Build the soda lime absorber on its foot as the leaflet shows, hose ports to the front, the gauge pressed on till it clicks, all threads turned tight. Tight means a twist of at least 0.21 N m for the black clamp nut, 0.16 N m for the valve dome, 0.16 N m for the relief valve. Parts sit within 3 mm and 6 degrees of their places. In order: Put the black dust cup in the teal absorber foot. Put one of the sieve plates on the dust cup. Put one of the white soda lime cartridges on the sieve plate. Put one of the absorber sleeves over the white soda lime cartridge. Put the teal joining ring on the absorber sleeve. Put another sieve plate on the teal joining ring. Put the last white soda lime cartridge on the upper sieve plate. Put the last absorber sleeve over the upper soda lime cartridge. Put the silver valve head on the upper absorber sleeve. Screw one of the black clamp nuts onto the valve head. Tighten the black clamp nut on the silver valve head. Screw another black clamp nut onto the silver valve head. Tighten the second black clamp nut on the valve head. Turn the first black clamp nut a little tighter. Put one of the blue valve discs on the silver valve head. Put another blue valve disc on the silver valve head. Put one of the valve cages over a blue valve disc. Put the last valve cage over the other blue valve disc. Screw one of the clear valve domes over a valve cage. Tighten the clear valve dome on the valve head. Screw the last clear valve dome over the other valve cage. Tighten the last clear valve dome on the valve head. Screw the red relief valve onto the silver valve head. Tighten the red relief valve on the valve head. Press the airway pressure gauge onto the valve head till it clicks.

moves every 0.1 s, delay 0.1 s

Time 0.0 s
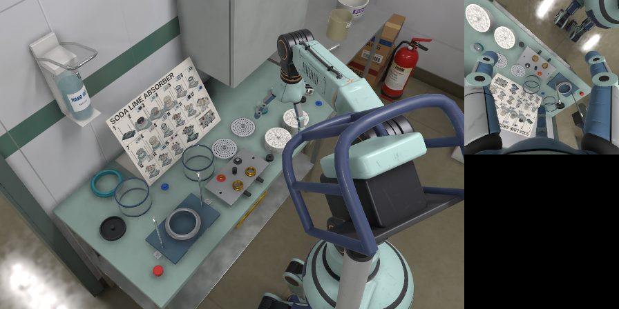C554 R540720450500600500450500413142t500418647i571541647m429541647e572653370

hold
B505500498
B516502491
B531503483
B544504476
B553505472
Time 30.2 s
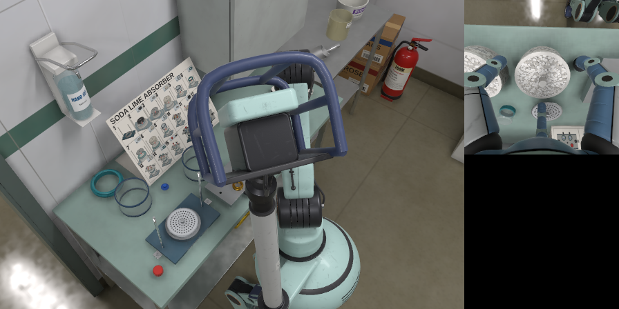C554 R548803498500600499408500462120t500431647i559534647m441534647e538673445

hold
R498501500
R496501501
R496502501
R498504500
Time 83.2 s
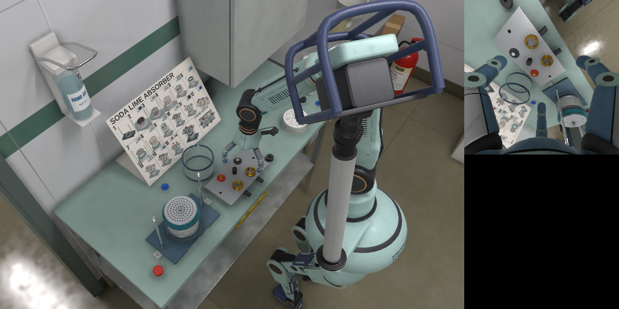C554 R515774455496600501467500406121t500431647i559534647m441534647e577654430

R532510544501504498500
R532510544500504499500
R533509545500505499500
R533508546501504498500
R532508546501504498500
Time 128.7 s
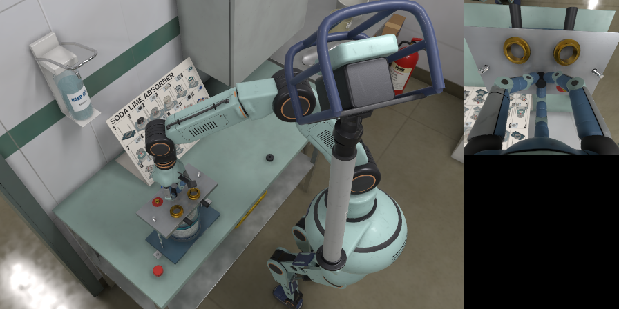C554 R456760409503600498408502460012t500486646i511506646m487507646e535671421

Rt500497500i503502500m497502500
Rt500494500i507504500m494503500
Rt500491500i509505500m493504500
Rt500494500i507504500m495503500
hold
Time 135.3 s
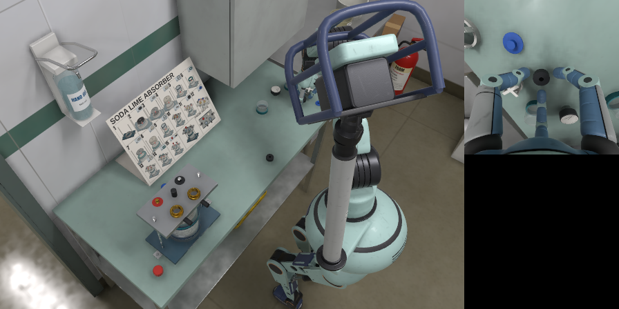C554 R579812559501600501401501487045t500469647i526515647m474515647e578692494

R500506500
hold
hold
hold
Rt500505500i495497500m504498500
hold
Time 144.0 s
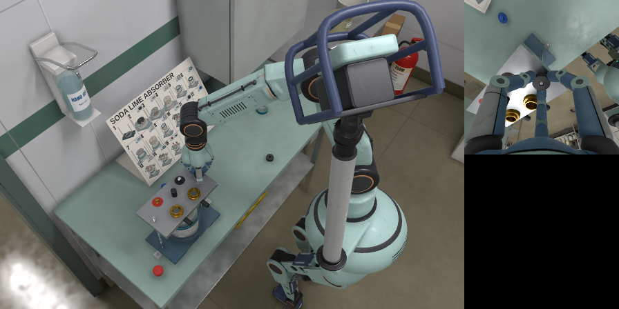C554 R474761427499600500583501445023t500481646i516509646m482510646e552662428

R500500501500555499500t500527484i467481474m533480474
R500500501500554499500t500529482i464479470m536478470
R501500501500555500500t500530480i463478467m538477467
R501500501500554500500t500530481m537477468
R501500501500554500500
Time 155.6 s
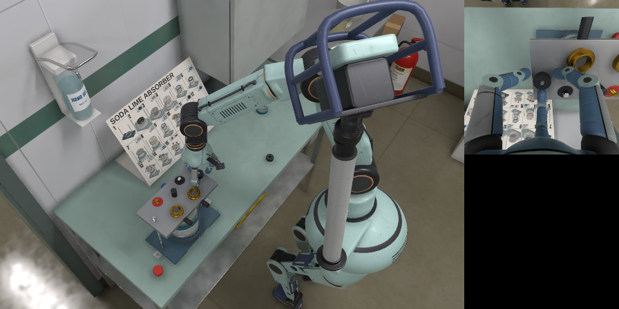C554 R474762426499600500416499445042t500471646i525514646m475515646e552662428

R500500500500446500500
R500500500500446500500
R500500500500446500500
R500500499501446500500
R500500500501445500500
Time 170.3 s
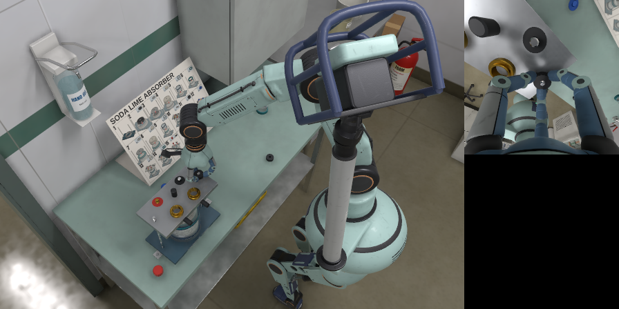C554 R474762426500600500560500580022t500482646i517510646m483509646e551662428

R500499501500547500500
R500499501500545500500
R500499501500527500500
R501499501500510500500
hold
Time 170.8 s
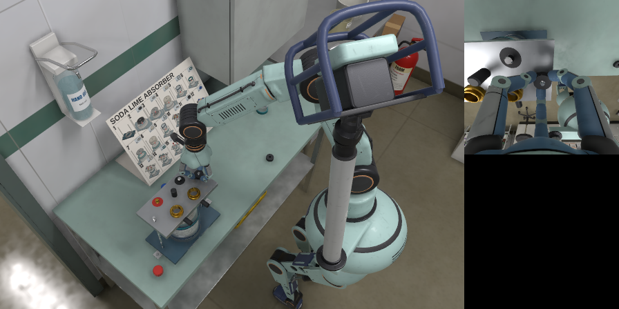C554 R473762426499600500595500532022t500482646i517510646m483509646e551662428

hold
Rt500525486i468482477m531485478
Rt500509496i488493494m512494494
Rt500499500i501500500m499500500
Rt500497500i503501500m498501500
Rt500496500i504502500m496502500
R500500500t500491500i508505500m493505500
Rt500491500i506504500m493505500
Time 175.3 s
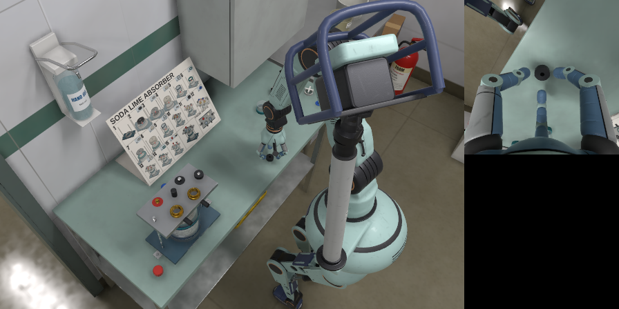C554 R538808480500600500413500549045t500470647i526515646m474515646e558666454

R499506498
R499505499
R500505500
R500506500
R500506500
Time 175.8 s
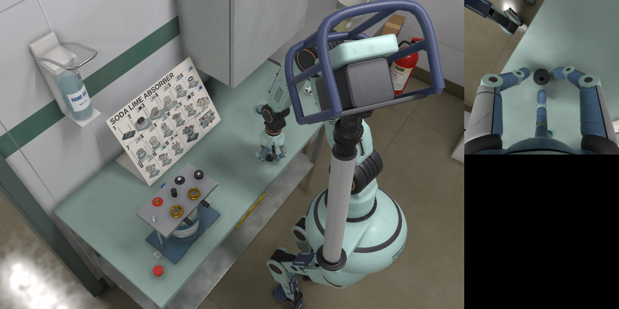C554 R537811480501600500413501550045t500470647i526515646m474515646e556668456

R500505500
R500505500
R500505500
hold
hold
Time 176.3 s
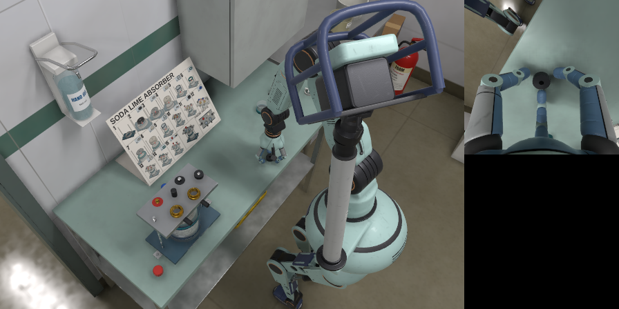C554 R537814480501600500413501550045t500470647i526515646m474515646e554670457

hold
Rt500505500i496498500m504498500
hold
Rt500505500i496498500m504498500
Rt500505500i496497500m504498500
Rt500505500i496497500m504498500
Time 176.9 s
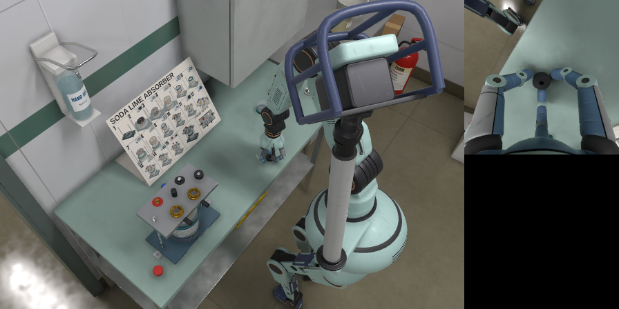C554 R537814479501600500413501550033t500476647i522513647m478513646e554669457

Rt500505500i496497500m504497500
Rt500505500i496498500m504497500
Rt500501500i496498500m499500500
Rt500506497i493496496m507496496
Rt500514493i483490491m517490491
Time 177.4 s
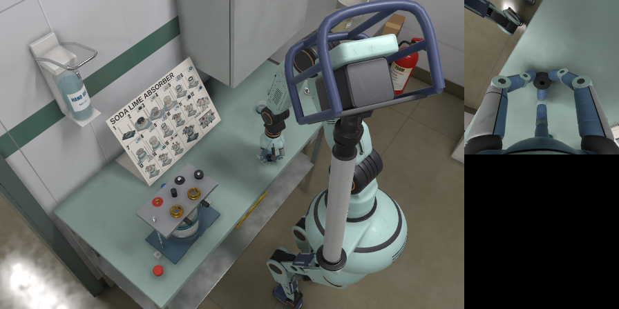C554 R537814479501600500413501550026t500481647i518510647m481511646e554669457

Rt500518491i480488487m522487488
Rt500515493i482490490m519489490
Rm518489491
hold
hold
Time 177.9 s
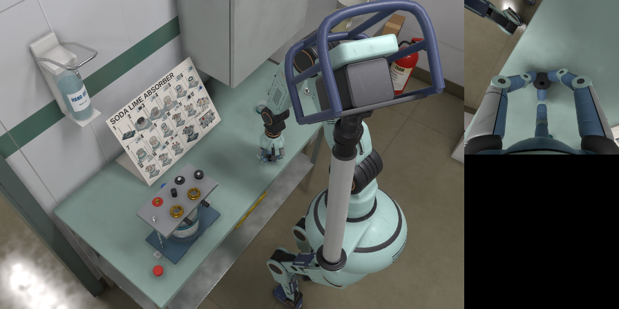C554 R537814479501600500413501550023t500482646i517510646m482511646e554669457

R500491500
R499481499
R495475494500498500500
R490475489500494500500
R483473482500486500500i481489489m519488489
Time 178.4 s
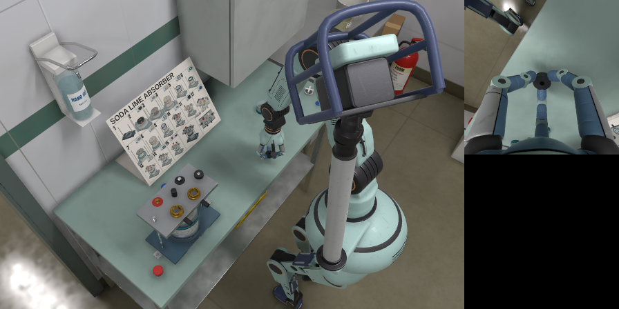C554 R535804477501600500411500546023t500482646i517510646m482511646e560664449

R477471475500477500500t500517491i479488487m522487487
R473471470499472500500t500515492i482489489m519488489
R471472467499468500500t500517491i479488487m521487487
R470472466499464500500t500519490i477487485m524485485
R471471467499461500500t500520489i476486484m525485484
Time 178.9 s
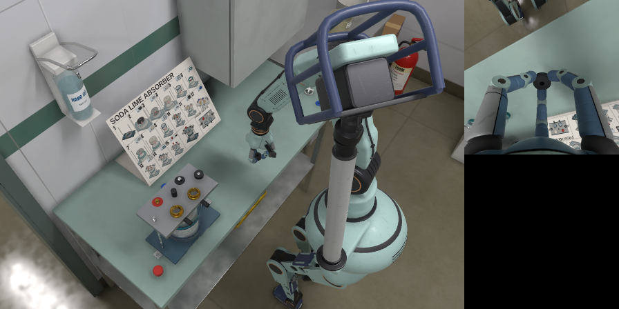C554 R521788461501600501400501494023t500482646i517510646m482511646e567657436

R470470467499458500500
R471470468499456500500i476486485
R471471468498455500500
R472472468498454500500
R471473468499454500500
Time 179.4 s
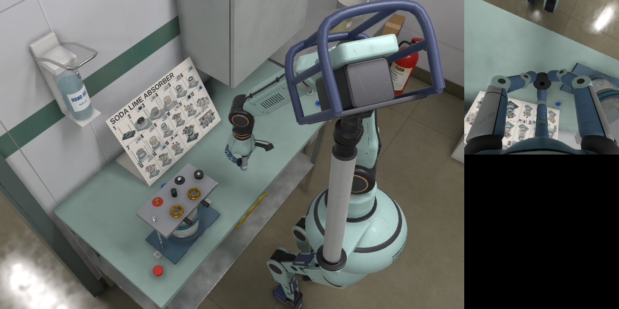C554 R505772443501600501438501422023t500482646i517510646m482511646e571655430

R471474467499454500500
R471476467499455500500
R470478467499455500500
R469481467499454500500
R468483467499454500500
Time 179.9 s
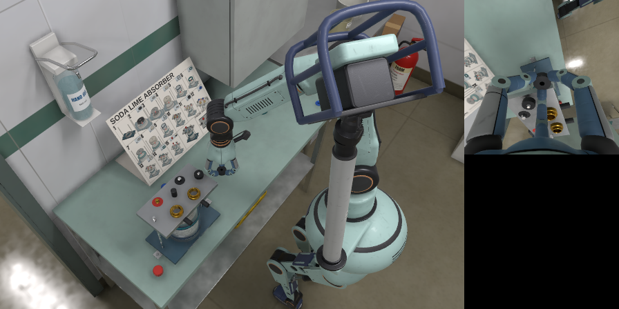C554 R489759425501600501520501402023t500482646i517510646m482511646e565657428

R466486466499454501500
R465490467499455501500
R462493467499456500500
R460495467499458500500
R458497467499462501500
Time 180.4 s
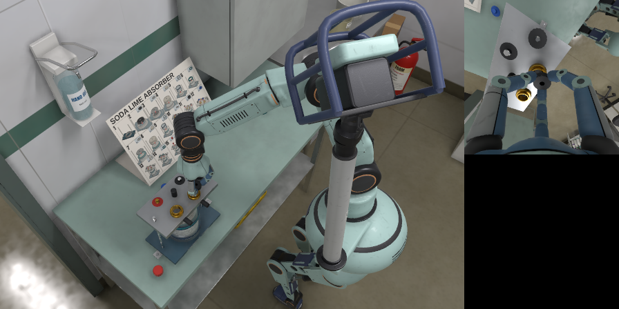C554 R468753407501600500587500451023t500482646i517510646m482511646e548663422

R459498469500467501500
R460498471500471501500
R462499473499476501500
R468501478499486501500
R474504482500495501500
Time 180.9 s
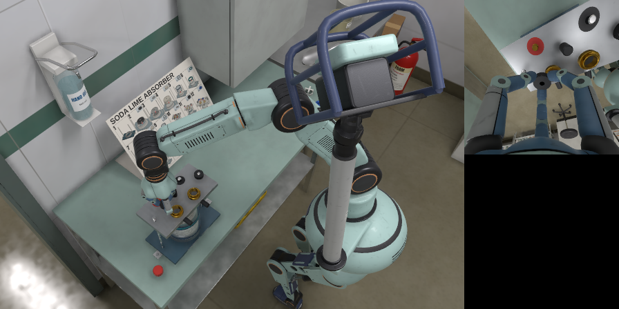C554 R447752392500600500600500497023t500482646i517510646m482511646e530676413

R482507488
R490509493t500514493i482491490m518488489
R496506497t500513494i483491491m518488490
hold
hold
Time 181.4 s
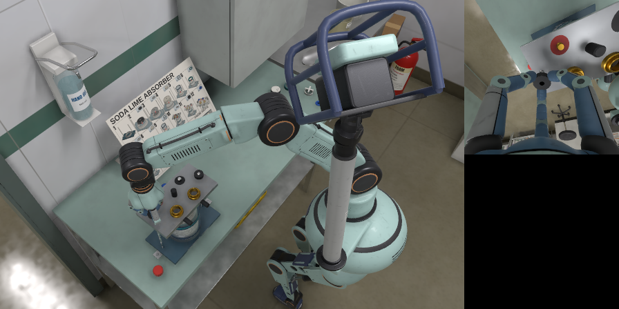C554 R442755388500600500600500498023t500482646i517510646m482510646e525681410

hold
R500500500
R500502499
R500504499
R500505499
R500505500
R500505500
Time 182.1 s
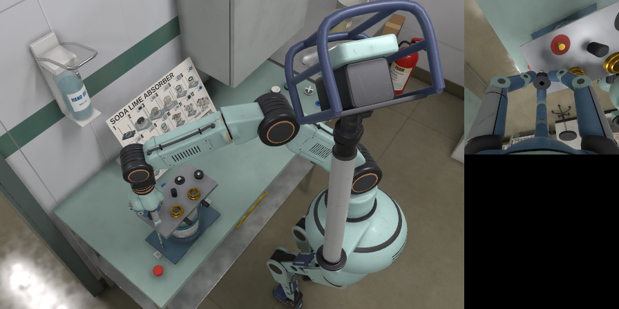C554 R442757388499600500600501498023t500482646i517510646m482510646e525681410

R500506500
R501507500t500515493i482490490m520488489
R500506500t500516492i481489489m521488487
R500504501
R500503501m521488488
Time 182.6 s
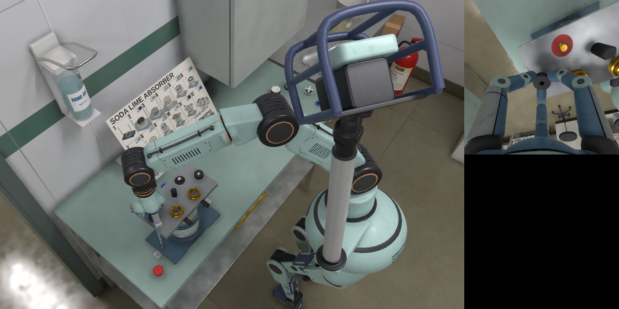C554 R442760388499600500600501498023t500482646i517510646m482510646e524682410

R500503500t500517492i480489489
R500503500t500519490i478487486m524486485
R500502501i477487486
R500502501t500520490i476487485m525485484
hold
hold
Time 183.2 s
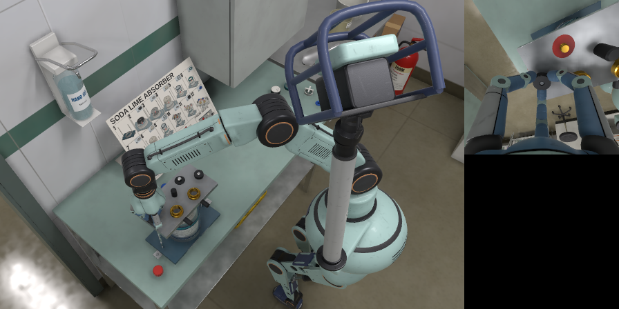C554 R442761388499600500600501498023t500482646i517509646m482511646e524682410

R501502501500522499500t500523487i472484481m529482479
R501502502500545499500t500530480i465480471m536478469
R501502502500554500500t500531480i464480470m537478468
R501502501500555500500
R502502501500555500500i464479470
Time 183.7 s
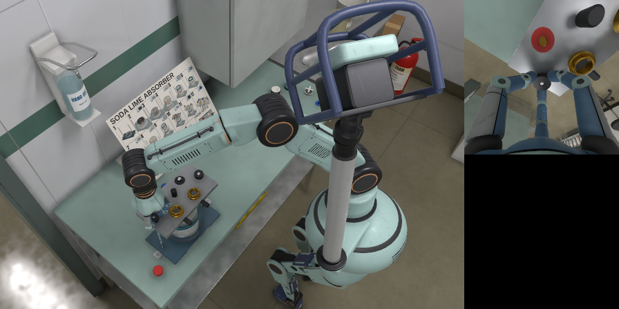C554 R442761388499600500573501432022t500483645i516509645m482511645e524682410

R502502501500555500500
R502502501500554500500m537477468
R501502501500554499500
R501502501499554499500
R501502500500555500500
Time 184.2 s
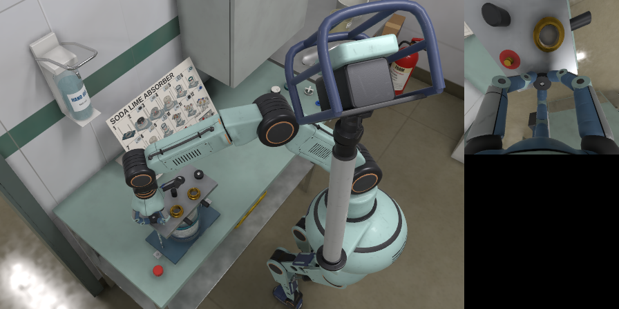C554 R443761388500600500480500402022t500483645i517509645m483511645e525681410

R501502500500555500500
R501502500500554500500
R501502500500554500500
R501502500500554500500
R501502500499555500500
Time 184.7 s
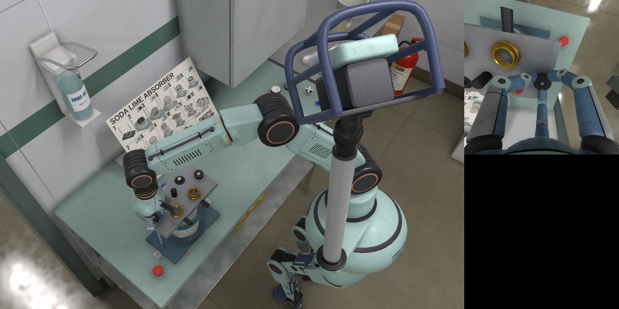C554 R443761387499600501406499467022t500483645i517509645m483511645e525681410

R500502500499555500500
R500502500500554499500
R500502500500555499500i462480469m536476468
R500502500500555500500
R500502500500555500500
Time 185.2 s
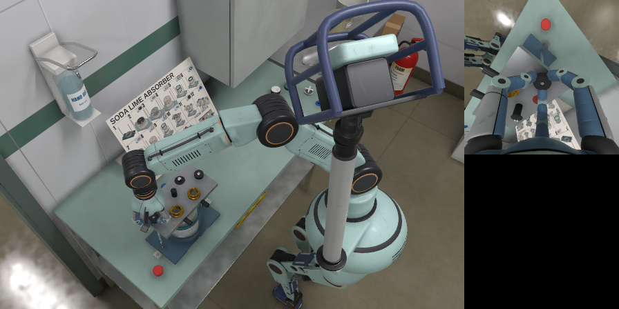C554 R443761387500600500423500563022t500483645i517509645m483511645e524682410

R500502501500554500500
R500502501500554500500
R500502501500555500500
R500502501500555500500
R500502501500554500500
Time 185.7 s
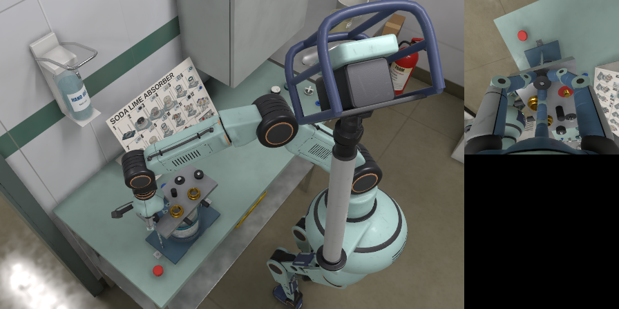C554 R442761387500600500513500599022t500483645i517509645m483511645e524682410

R500502502500555500500
R500502502500555500500i462481469m535476468
R500502502500551500500t500524486i469485479m529480479
R500502501500532500500t500509496i489494495m511493495
R500502501500511499500t500499500i501500500m500501500
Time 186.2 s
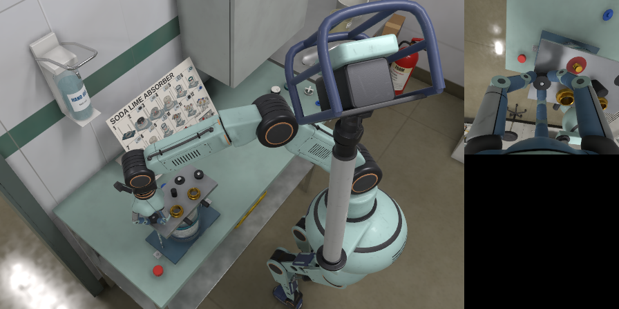C554 R442761388499600500585501552023t500482646i517509646m482510646e524682410

Rt500497500i503501500m498502500
R500502501500497500500t500496500i504502500m497503500
R500501500500477500500t500492500i507504500m494504500
R501500500500456500500t500492501i506504501m493503501
R500500500500447500500t500495501m497501501
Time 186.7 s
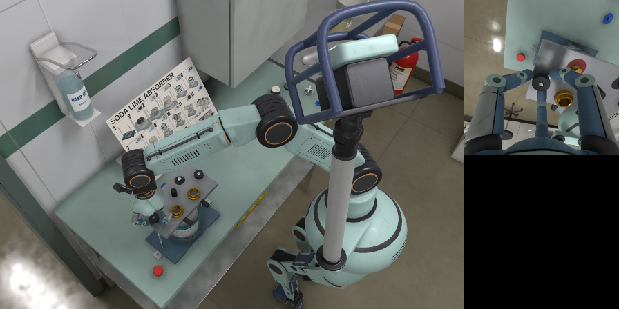C554 R442762388500600500564500577039t500473646i524513646m476515646e524682410

R500499500500446500500
R500500500500446500500
R500500500500446500500
R500500500500445500500
R500500500500445500500
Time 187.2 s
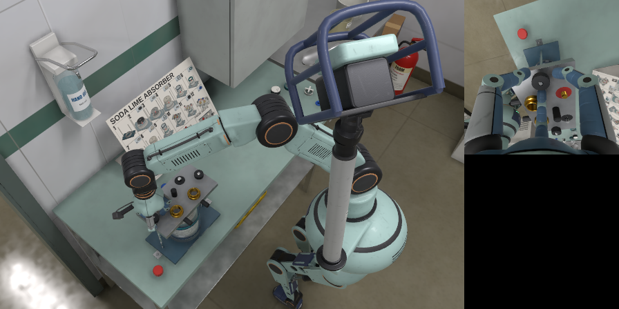C554 R442762388500600500467500594042t500471647i525514647m475515647e524682410

R500500500500446500500
R500500500500446500500
R500500500500445500500
R500500500500446500500
R500500500500446500500
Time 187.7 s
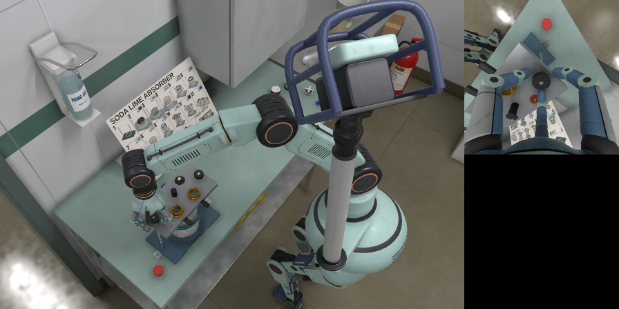C554 R442762388500600500402500519042t500471647i525514647m475515647e524682410

R500500500500446500500
R501500500501446500500
R501500500501446500500
R500500500500446500500
R500500500500446500500
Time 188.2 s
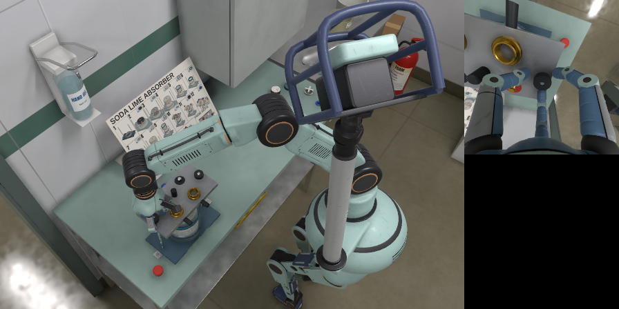C554 R442762388499600500433500426042t500471647i525514647m475515647e524682410

R500500500500446500500
R500500500500445500500
R500500500501445500500
R500500500501445500500
R500500500500446500500
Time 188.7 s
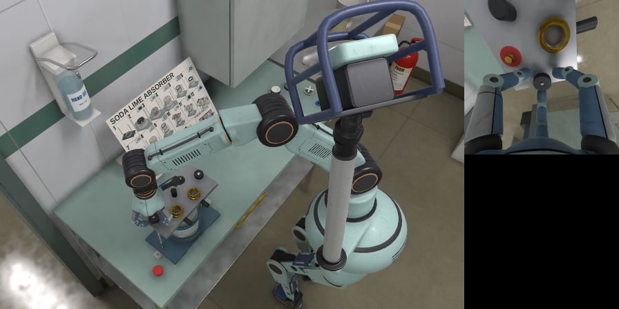C554 R442762388500600500530500405042t500471647i525514647m475515647e524682410

R500500500500446500500
R500499500500446500500
R500499500500446500500t500506500i496498500m504497500
R500500500501446500500
R501500500501449500500t500506500i495498500m505497500
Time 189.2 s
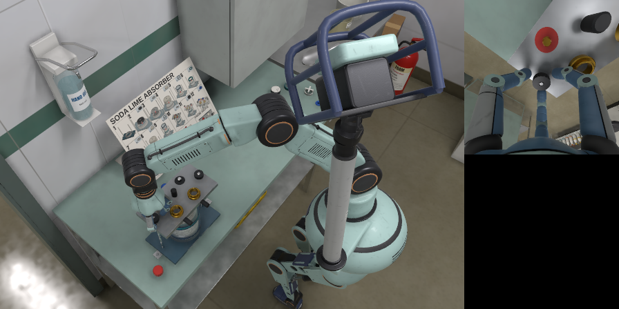C554 R442761388500600500597500476035t500475647i523513647m478513647e524682410

R501500500500468500500t500506500i495498500m505497500
R500500500t500506500i496498500m505497500
R500500500500498500500t500501500i496497500m505497500
Ri496497500m501500499
Ri495497500
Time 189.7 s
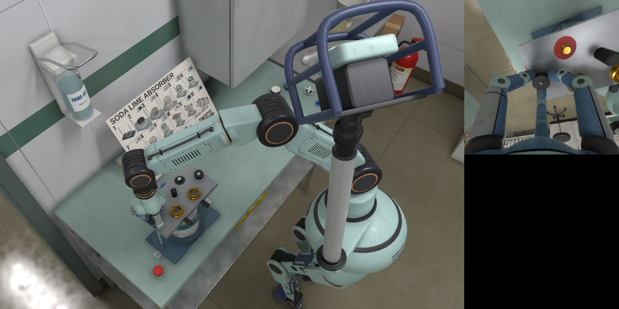C554 R443761388500600500600500505027t500478648i517510647m481511647e524682410

Rt500516493i485492492m518490491
Rt500526487i474486482m530483481
Rt500528485i472484479m532481478
R500500500500504500500
R500500500500523500500
R501500500500543500500m530481479
